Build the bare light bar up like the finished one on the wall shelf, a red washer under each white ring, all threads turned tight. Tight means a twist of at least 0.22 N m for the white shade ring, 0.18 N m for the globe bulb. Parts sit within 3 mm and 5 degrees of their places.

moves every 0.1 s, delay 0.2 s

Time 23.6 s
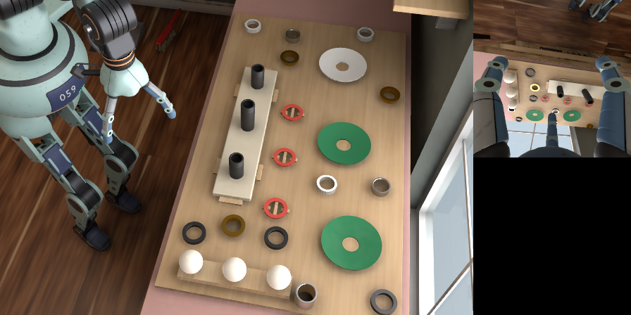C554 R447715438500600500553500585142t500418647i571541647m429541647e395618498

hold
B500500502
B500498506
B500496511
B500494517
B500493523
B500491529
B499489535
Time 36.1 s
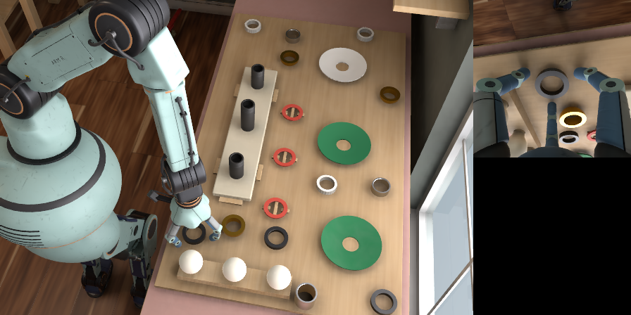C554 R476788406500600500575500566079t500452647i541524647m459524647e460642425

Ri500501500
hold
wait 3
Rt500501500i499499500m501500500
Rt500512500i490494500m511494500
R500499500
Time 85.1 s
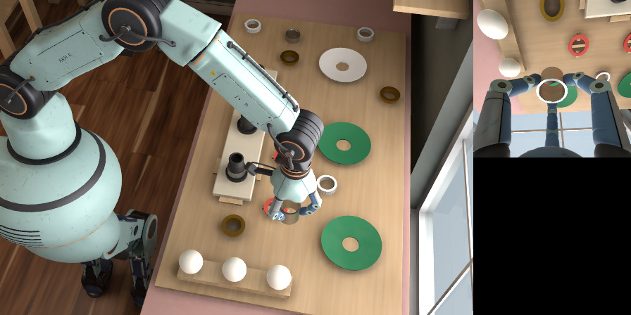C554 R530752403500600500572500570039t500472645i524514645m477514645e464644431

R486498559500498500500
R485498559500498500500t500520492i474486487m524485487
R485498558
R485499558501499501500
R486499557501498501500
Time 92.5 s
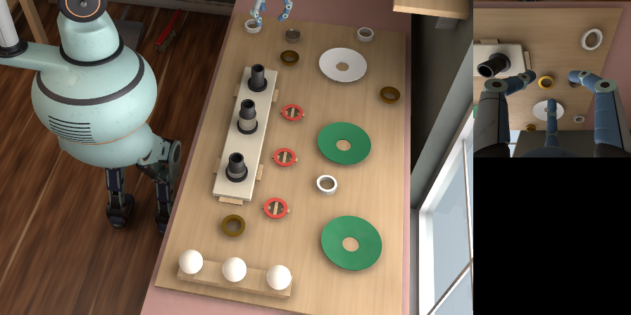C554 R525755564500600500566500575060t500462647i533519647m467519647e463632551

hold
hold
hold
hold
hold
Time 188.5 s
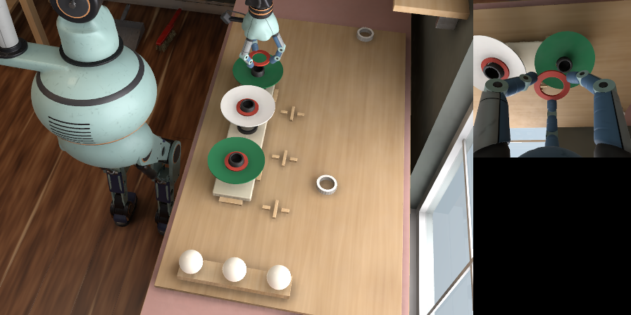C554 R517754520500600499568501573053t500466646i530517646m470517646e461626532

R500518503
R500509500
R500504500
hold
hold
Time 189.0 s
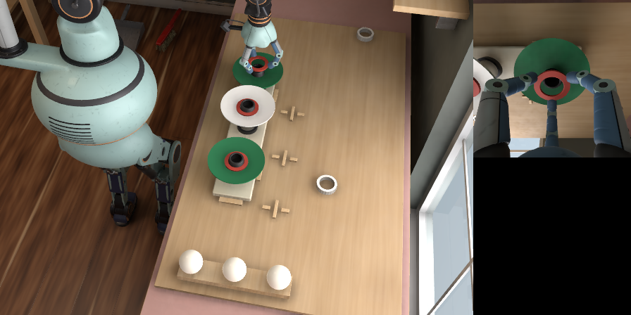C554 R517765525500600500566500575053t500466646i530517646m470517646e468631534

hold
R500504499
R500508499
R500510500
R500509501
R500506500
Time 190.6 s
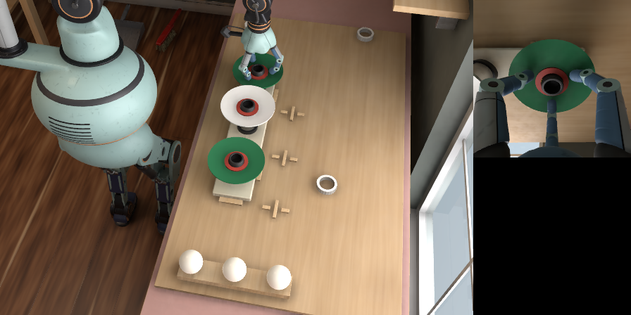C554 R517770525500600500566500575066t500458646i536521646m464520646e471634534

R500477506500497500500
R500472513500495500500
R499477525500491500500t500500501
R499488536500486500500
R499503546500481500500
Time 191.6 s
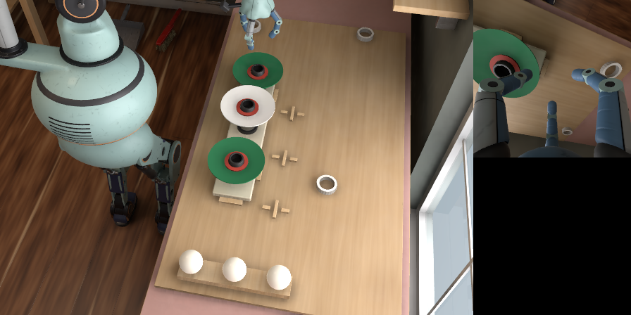C554 R516763553500600499533501594072t500456647i538522646m462522646e464631548

R498521553500478500500
R499520551500479500500
R499517544501483500500
R499513534501486500500
R499508522501491500500
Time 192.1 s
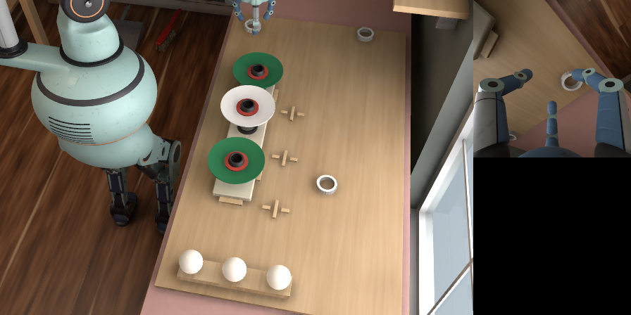C554 R516775582500600499492501600072t500456647i538522646m462522646e467642564

R499505513501495500500
R500502506
hold
hold
hold
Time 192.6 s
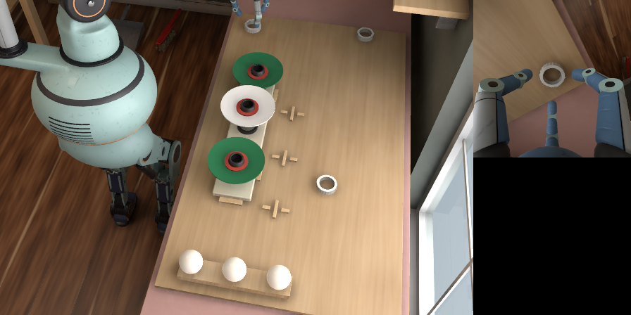C554 R515779593500600500477500597072t500456647i538522646m462522646e468647570

R500505499
R500511499
R500517500500499500500
R500519501
R500516500
R500510500
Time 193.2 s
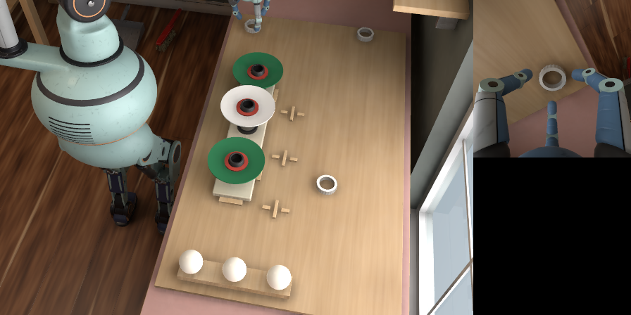C554 R515783593500600500476500597072t500456647i538522646m462522646e470650571

hold
R500501500
Rt500506500i495497501m505497501
Rt500512500i490494501m510494501
Rt500512500i490494500m510494500
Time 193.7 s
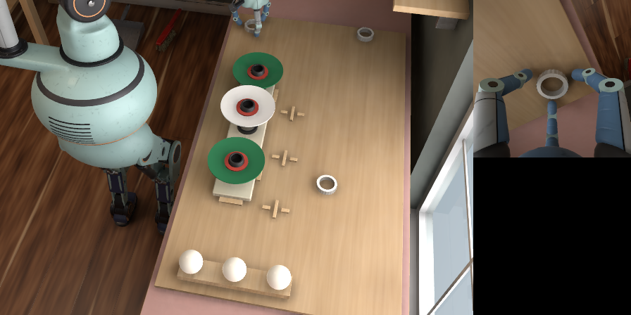C554 R515788593500600500476500597072t500456647i538522646m462522646e472653572

Rt500505499i495497499m505497499
Rt500515495i482490493m518489493
Rt500504499i496497499m505497499
Rt500510498i488493497m512493497
Rt500516494i481489492m520489492
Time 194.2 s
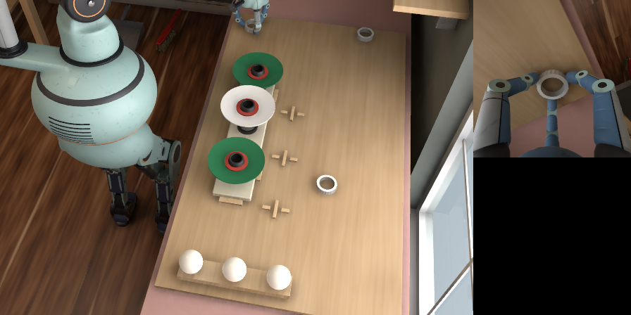C554 R515788593500600500476500597050t500468646i529517646m471517646e472653572

Rt500518493i478487490m522487490
Rt500515494i481489492m519489492
Rt500513495i483490493m517490493
Rt500512496i485491494m516491494
Rm515491494
R500499500t500513496i484490494m516490494
R500493500t500514495i482490493m518489493
R500487498500499500500
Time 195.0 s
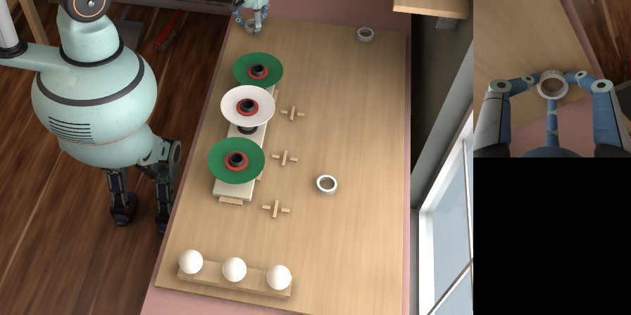C554 R515788593500600500476500597046t500470646i528516646m473516646e472653572

R500480488500496500500
R500476476500491500500
R502476462500485500500
R502478451500481500500
R502478445499479500500
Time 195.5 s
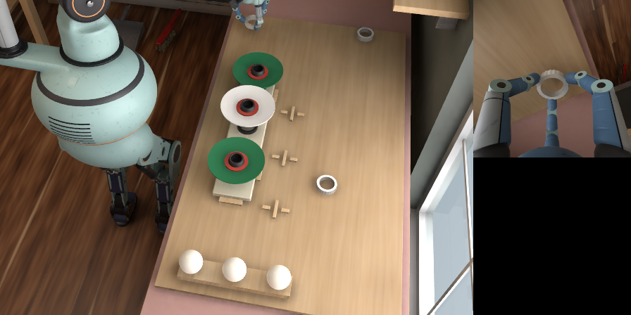C554 R515780588500600500470500595046t500470646i527516646m473516646e469646568

R502478445499478500500
R502478444499477500500
R502478443499478500500
R502479444499478500500
R502479445499478500500
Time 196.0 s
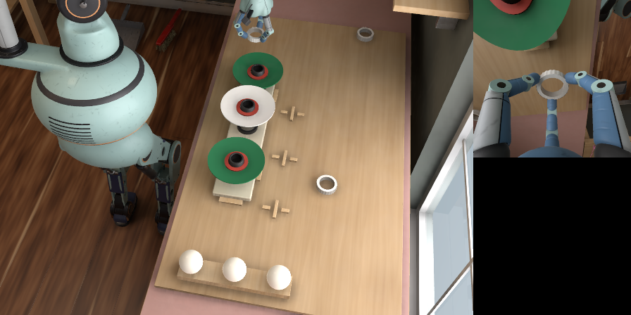C554 R516767556500600501432500574046t500470646i527516646m473516646e466634551

R502481449499480500500
R502487456499482500500i483489493m518490493
R502500467499486500500
R501513478499491500500
R501516489
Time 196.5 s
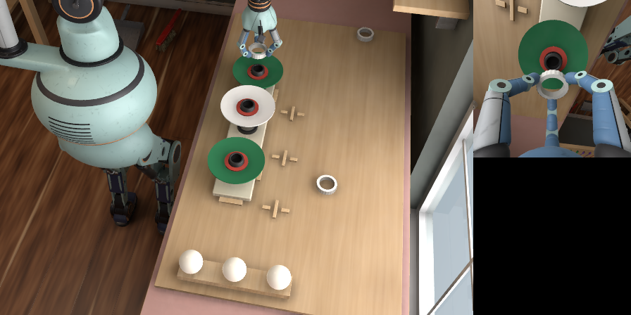C554 R517757531500600501412500547046t500470646i527516646m473516646e462627537

R500512496499499500500
R500506500
hold
hold
hold
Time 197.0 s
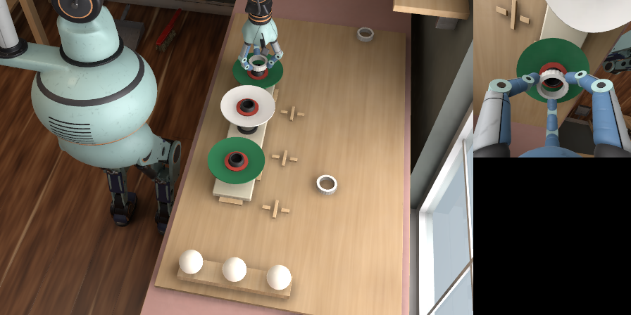C554 R517763525500600500408500539046t500470646i528516646m473516646e467630534

R500505500500501500500
R500510500
R500511500500501500500
R500508500500503500500
R500505500500513500500
R500502500500526500500
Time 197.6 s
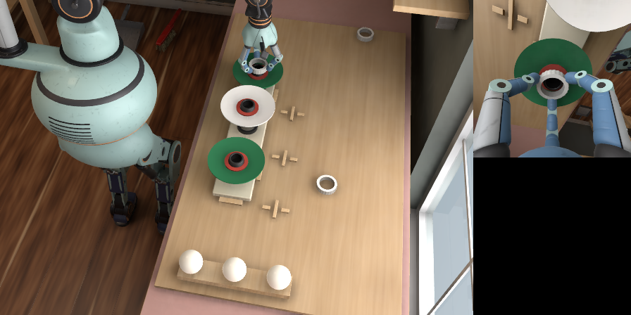C554 R517766525500600500408500540046t500470646i528516646m473516646e469632534

R500500500500541500500
R500501500501552500500i482490493m518488492
R500501500501556500500
R500501500500558500500
R500501500500558500500
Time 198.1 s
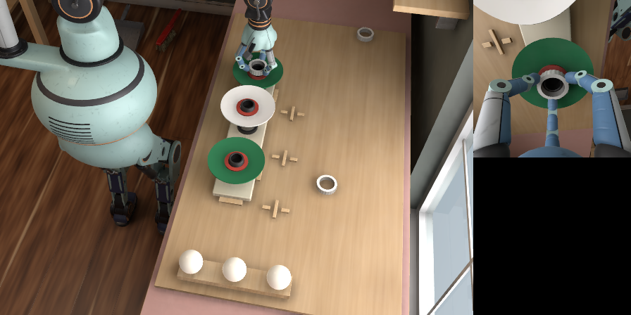C554 R517768525500600500446500584046t500470646i528515646m473517646e470633534

R500500500501558500500
R501501500501559500500
R501501501500559500500
R501500501500558500500
R501501500501558500500i481491492m517488492
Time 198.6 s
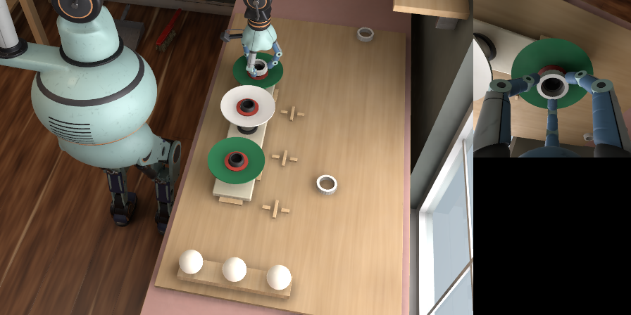C554 R517768525500600500539500592046t500470646i528516646m473516646e470633534

R501501500501558499500t500515495m518488492
R501500500500557499500i480490492
R501500500500558500500m518488492
R501501500501559500500
R501501500500559499500
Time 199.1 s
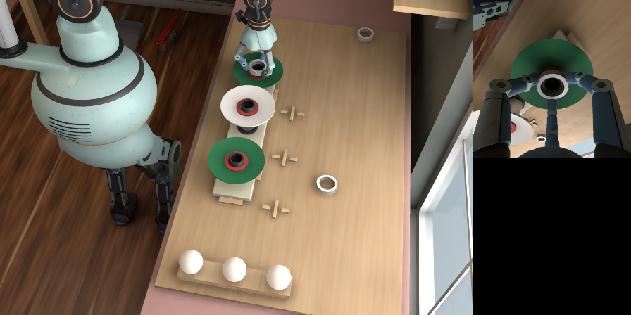C554 R517768525500600500600500497046t500469646i528515646m473516646e470633534

R501500499500558499500
R501500499500557499500
R501501499500557500500
R501501500500558500500
R501500499500558499500
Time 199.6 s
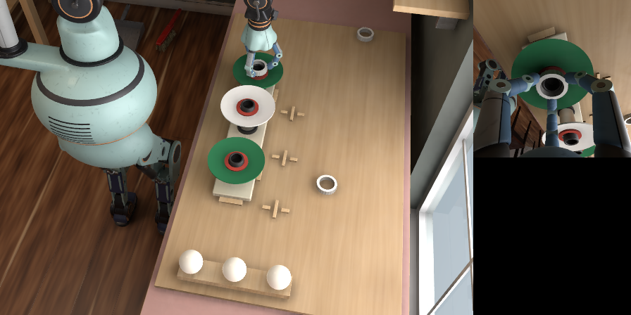C554 R517768525500600500553500415046t500469646i527515646m473515646e470633534

R500500499500558499500
R500501500500559500500i482490493
R500501500500558500500
R500500499500558500500
R500500500500558500500
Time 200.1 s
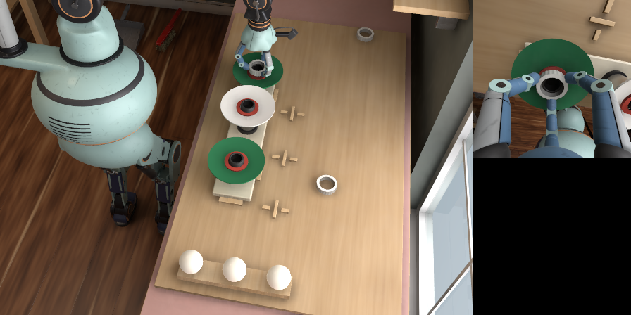C554 R517768525500600500440500420046t500469646i527515646m472515646e470633534

R500501500500555500500t500511497i487493495m514492495
R500501500500535500500t500504499i495497499m505497499
Rt500499500i501500500m499500500
R500500500500491501500t500497500i502502500m497501500
R500500500500474501500t500495500i504502500m496502500
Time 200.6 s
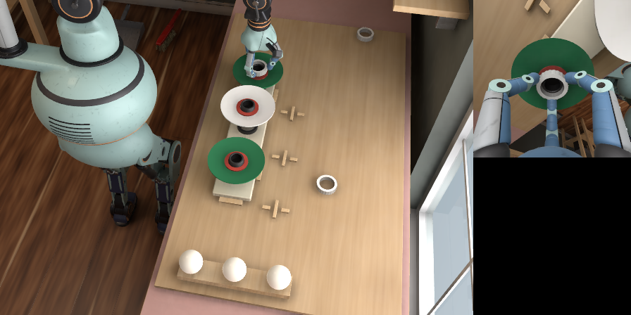C554 R517768525501600500400501502047t500469646i528516646m472516646e470633534

R500500500500459500500t500493500i505503500m495503500
R500499500500447500500t500495500m497503500
R500499500499443500500
R501499500500442500500
R500499500500441500500
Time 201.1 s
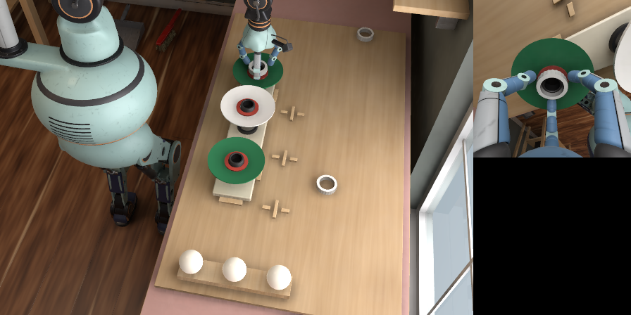C554 R517768525500600500414500449060t500461646i533519646m467518647e470633534

R500500499500441500500
R500500500500442500500
R500500500500442500500
R500500500500442500500
R500500500500441500500
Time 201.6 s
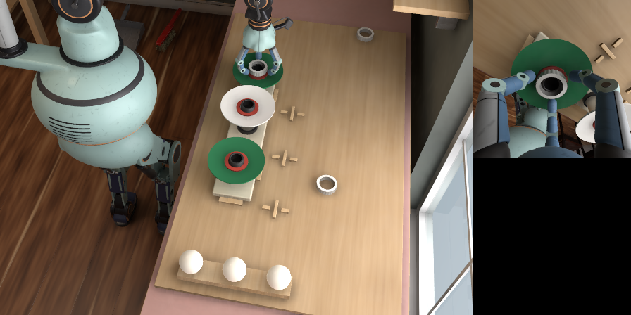C554 R517768525500600500507500400062t500461646i534519646m466519647e470633534

R500500500500441500500
R500500500500442500500
R500500500500441500500
R500500500499442500500
R500500500499442500500
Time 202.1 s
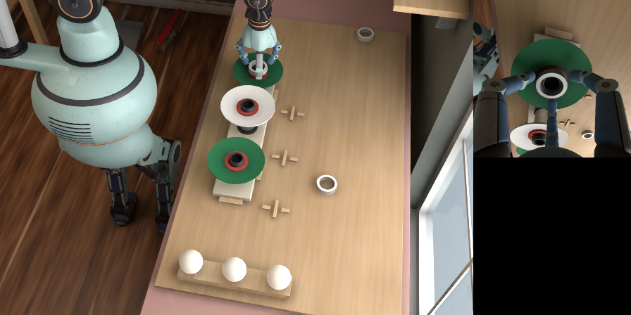C554 R517768525500600500592500460062t500461646i534519646m466519647e470633534

R500500500500442500500
R500500500500442500500
R500500500500442500500
R500500500500442500500
R500500500499441500500
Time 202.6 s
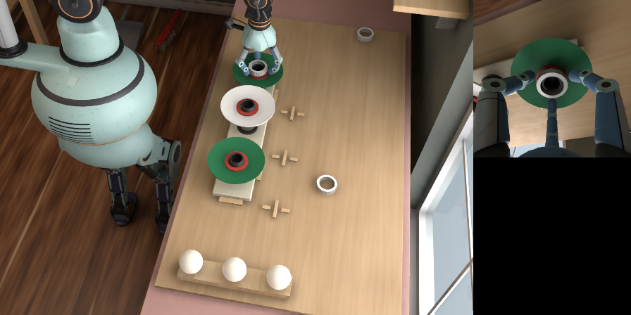C554 R517768525500600500577500563062t500461646i534519646m466519647e470633534

R500500500499441500500
R500500500500441500500
R500500500500441500500
R500500500500441500500
R500500500499442500500
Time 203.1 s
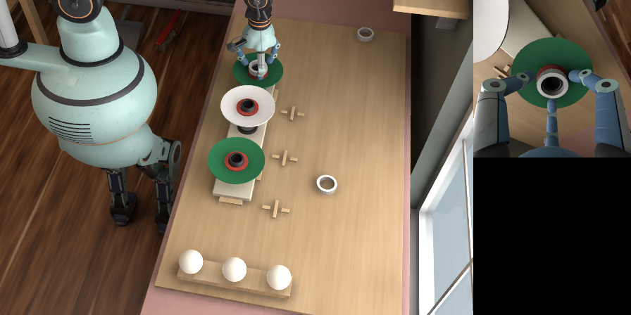C554 R517768525500600500490500600062t500461646i534519646m466519647e470633534

R500500500499446500500
R500500500500466500500
R500500500500488500500
hold
hold
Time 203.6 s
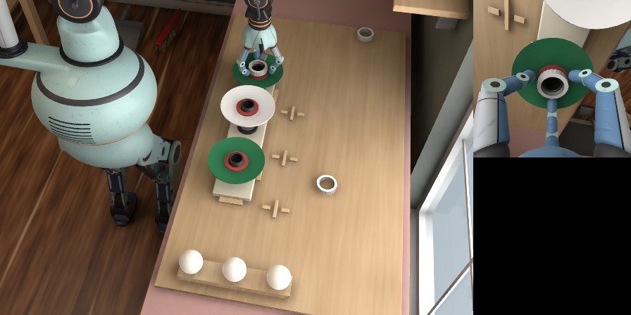C554 R517768525500600500410500543062t500461646i534519646m466519647e470633534

R500500500500502500500t500504500i496498500m504497500
R500500500500504500500
R500500500500514500500t500504500i496498500m504498500
R500501500501526500500t500504500i496498500m504498500
R500501500501541500500t500504500i496498500m504498500
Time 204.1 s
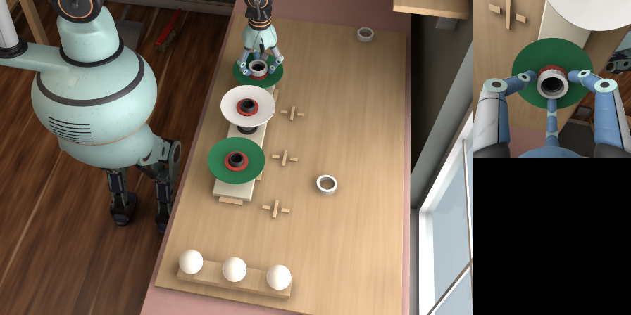C554 R517768525500600500409500541056t500464646i531518646m469518647e470633534

R500501500500552500500t500504500i496498500m501500500
R500500500500558500500t500506498i491495497m509494497
R500500500500559500500t500515495i479488491m521487491
R501501500500559500500t500522491i471484485m529482485
R501500500500559500500t500520492i473485487m526484487
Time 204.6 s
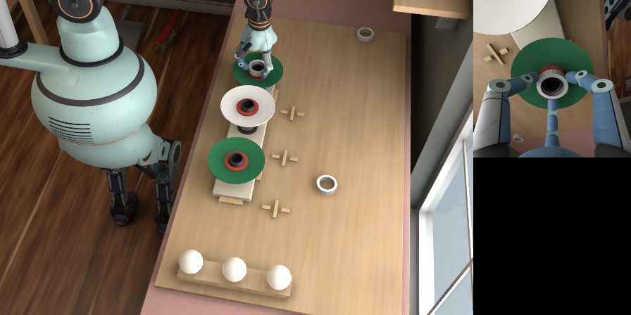C554 R517768525500600500465500594049t500468646i529516647m472517647e470633534

R500500500500558500500t500519493i474487488m524485488
R500500500501558500500t500518493i475488489m523486489
R500500500501558500500t500517493i476488489m522486489
R501500500500559500500t500517494i477488490m522487490
R501500500500559500500t500516494m521487490
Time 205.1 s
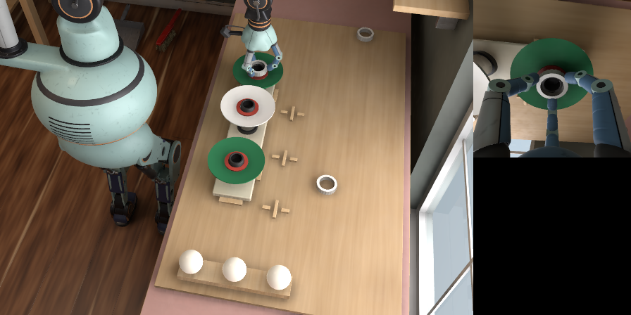C554 R517768525500600500558500581047t500469646i528515646m473516646e470633534

R501500500500558500500
R500500500500558500500
R500500500501558499500
R500500500501558499500t500518493m523487489
R501500500500559500500
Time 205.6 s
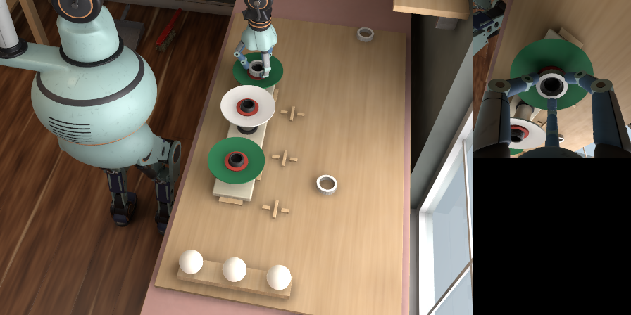C554 R517768525500600500599500485047t500468646i528515646m473516646e470633534

R501500500500558500500
R501500500500558500500
R501500500501558500500
R501500500501558499500
R500500500500558499500
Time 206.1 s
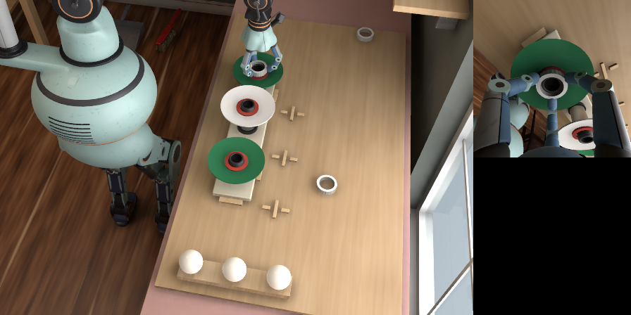C554 R517769525500600500521500402047t500468646i527515646m473516646e470633534

R501500500500558500500
R501500500500558500500
R501500500500559500500
R500500500500558500500i477487489
R500500499500554500500t500513496i482490493m518489493
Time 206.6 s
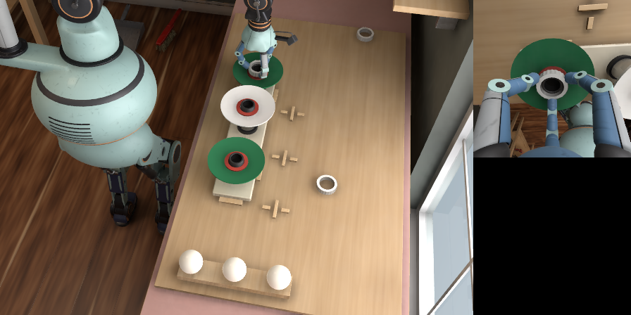C554 R517769525500600500431500428047t500469646i527516646m473516646e470633534

R501500500500534499500t500505499i494497498m506496498
Rt500499500i501501500m499501500
R500500500500491500500t500497500i503501500m498501500
R500500500500475500500t500495500i504502500m496502500
R500500500500459500500t500494500i505502500m495503500
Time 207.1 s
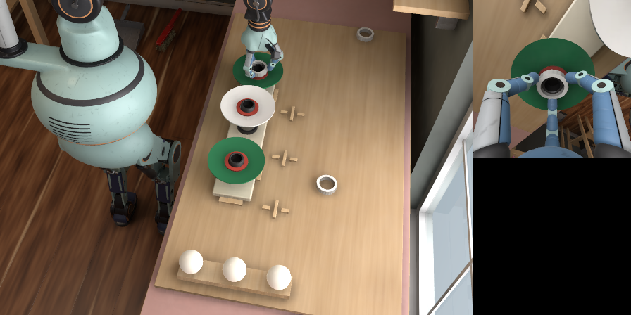C554 R517769525500600500400500505049t500468646i528516646m472517646e470633534

R500500500499447500500m496502500
R500500500499442500500
R500500500500442500500
R500500499500441500500
R500500499500441500500
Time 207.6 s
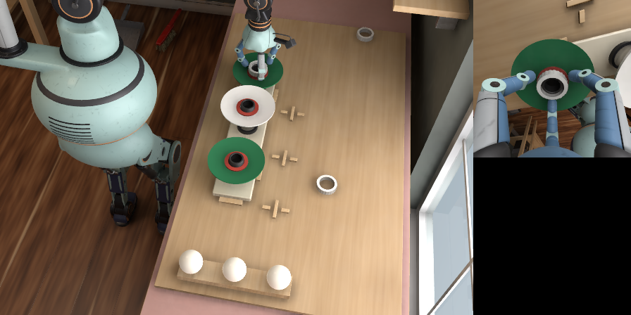C554 R517769525500600500426500433061t500461646i534519646m467520646e470633534

R500500500500442500500
R500500500500441500500t500500501
R500500500500442500500
R500500500499441500500
R500500500499442500500
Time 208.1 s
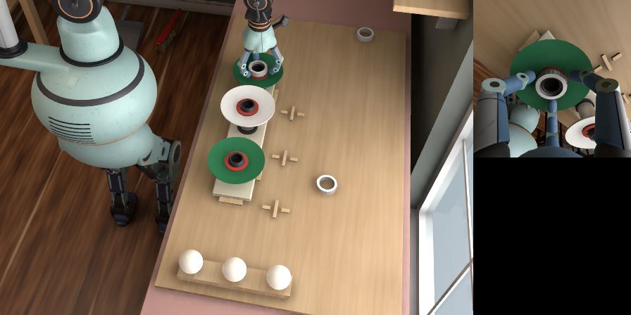C554 R517769525500600500526500403062t500461646i534519646m466520646e470633534

R500500500500443500500
R500500500500441500500
R500500500500441500500
R500500500499442500500
R500500500499442500500
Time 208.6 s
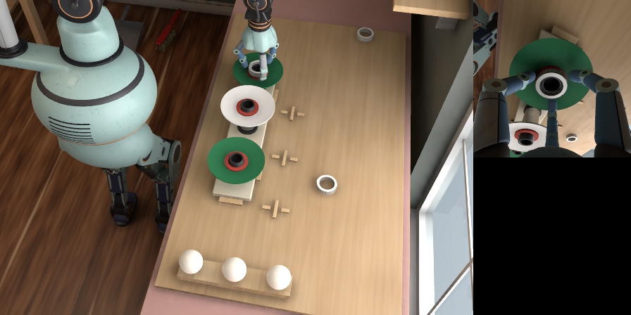C554 R517769525500600500598500479062t500461647i534519646m466520646e470633534

R500500501500441500500
R500500500500442500500
R500500500499442500500
R500500500499441500500
R500500500499442500500
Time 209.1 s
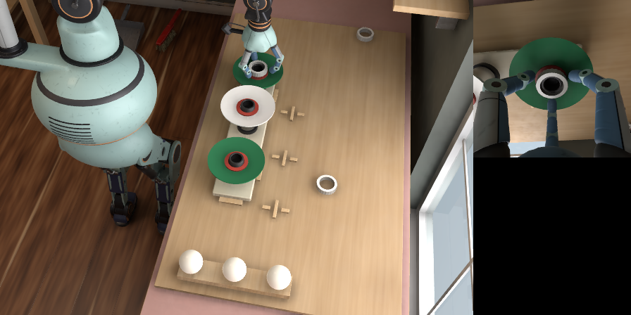C554 R517769525500600500571499570062t500461647i534519646m466520646e470633534

R500500500500442500500
R500500500500442500500
R500500500499442500500
R499500500499442500500
R500500500500446500500
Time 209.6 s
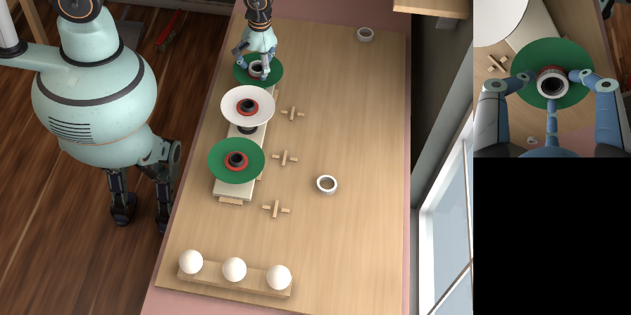C554 R517769525500600500460500592062t500461647i534519646m466520646e470633534

R500500500500466500500
R500500500500488500500
hold
hold
R500500500500501500500t500506500i496498500m504498500
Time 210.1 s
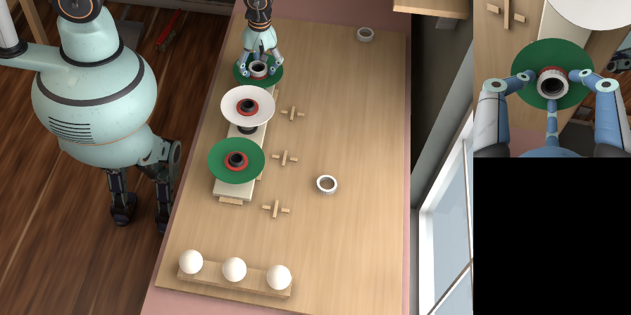C554 R517769525500600500408500540062t500461647i534519646m466520646e470633534

R500500500500504500500
R500500500500514500500t500506500i496498500m504498500
R500500500500526500500t500505500i496498500m504498500
R500500500500541500500i496498500m504498500
R500500500500552500500t500505499i496498499m504497499
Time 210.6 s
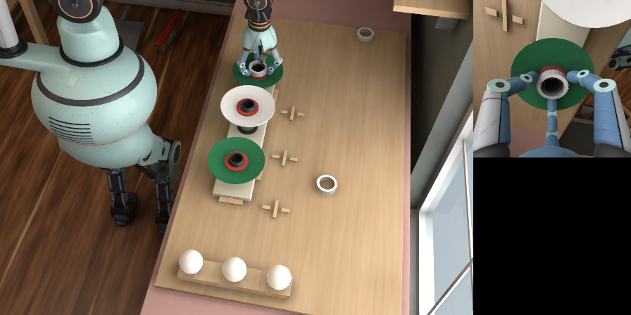C554 R517769525500600500413500549053t500467647i530517646m470518646e470633534

R500500500500558500500t500513496i485492495m514491495
R500501500501558500500t500520491i476487489m523486489
R500500500501558500500t500518493i478488491m521487491
R500500500500559500500t500516494i481490492m517489492
R500500501500558500500t500515495i482490493m517489493
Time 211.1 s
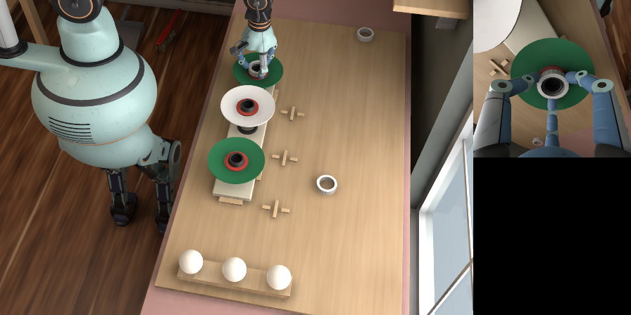C554 R517769525500600500487500599047t500470647i528516646m473517646e470633534

R501500501500558500500t500514495m516489493
R501500500501558500500
R501500500501559500500
R501500500500558500500
R501500500500557500500
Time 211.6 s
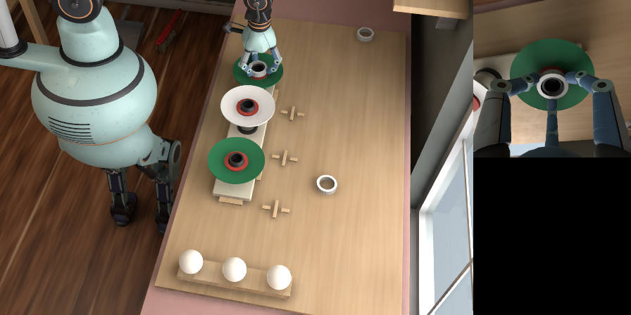C554 R517769525500600500583500556047t500469646i528516646m473516646e470633534

R501500500500558499500
R501500500500558499500t500516494m517490493
R501500500500558500500
R501500500501558500500
R501500499501558499500
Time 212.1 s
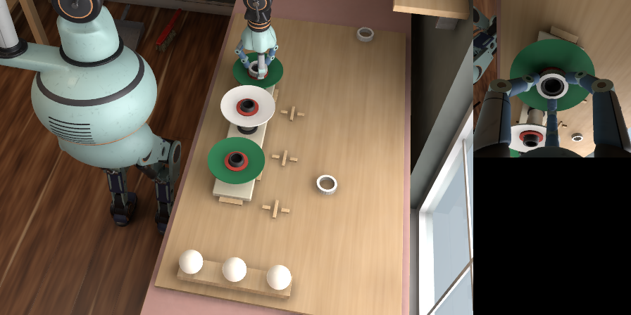C554 R517769525500600500593500462047t500469646i528516646m472516646e471633534

R501500499500559499500
R501500499500558500500
R501500499500557500500t500517494i481490492m518490493
R501500499500557500500
R501500499500559500500
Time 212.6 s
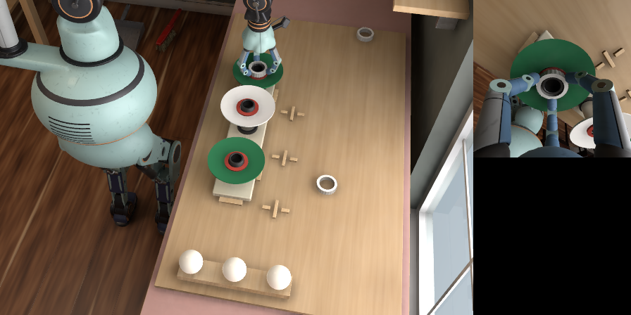C554 R517769525500600500498500400047t500469646i528516646m472516646e471634534

R501500499500558500500
R500500499500558500500
R500500499500558500500i483489493
R500500499500554500500t500512496i487491495m514492495
R500500499500535500500t500504499i495497499m505497499
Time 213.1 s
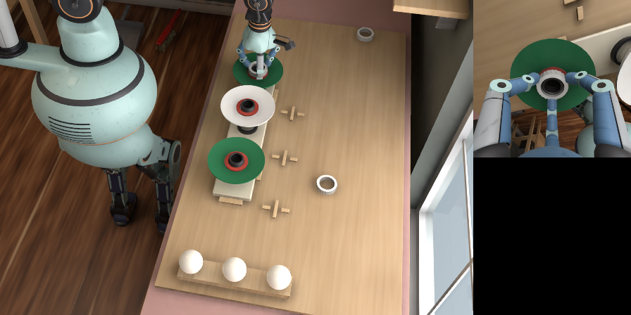C554 R517769525500600500410500456047t500469646i527516646m472516646e471634534

R500500500500512500500t500499500i501501500m499500500
R500500500500490500500t500497500i503502500m497501500
R500500500499475500500t500495500i504502500m496502500
R500500500499460500500t500493500i505503500m495504500
R500500500500449500500t500495500i503502500m497502500
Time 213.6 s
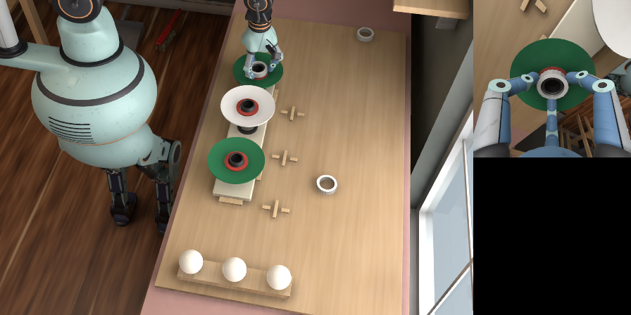C554 R517769525500600500400500504050t500468647i529517646m470516646e471634534

R500500500500444500500
R500500500500445500500
R500500500500445500500
R500500500500444500500
R500500500500443500500
